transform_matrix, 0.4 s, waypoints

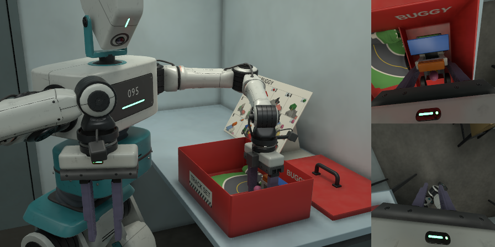R 311 -331 965, 0 0 -100, -85 -52 0, 36. L 459 165 818, 1 0 -100, 77 -64 1, 82. Base. Camera 736 -811 1375, -45 84 -30, 88 47 -1
right matrix: 0.522 -0.853 -0.003 0.311 -0.853 -0.522 -0.002 -0.331 0.000 0.003 -1.000 0.965; gripper: 0.036
left matrix: 0.636 0.772 0.011 0.459 0.772 -0.636 -0.003 0.165 0.005 0.010 -1.000 0.818; gripper: 0.082
base: 0.000 0.000 0.000

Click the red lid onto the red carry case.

right matrix: 0.522 -0.853 -0.002 0.311 -0.853 -0.522 -0.002 -0.331 0.000 0.003 -1.000 0.965
left matrix: 0.537 0.844 0.009 0.459 0.844 -0.537 -0.005 0.166 0.000 0.010 -1.000 0.891
